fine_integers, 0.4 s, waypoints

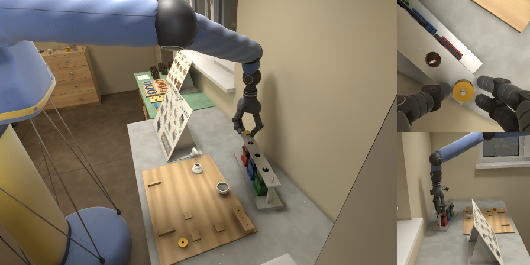R 962 -251 896, 0 -1 -100, -45 89 -1, 36, tips 0 -30 176, 15 29 178, -15 29 178. Base. Camera 462 -1011 1471, 27 79 -54, 94 -34 -4
96193,-25111,89597,7287,-30528,125,3637,0,-3010,17642,1517,2881,17791,-1517,2873,17834,0,0,0

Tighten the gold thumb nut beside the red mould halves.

96163,-25068,89635,18132,-25547,44,3656,0,-2992,17641,1517,2951,17793,-1517,2867,17840,2,1,0
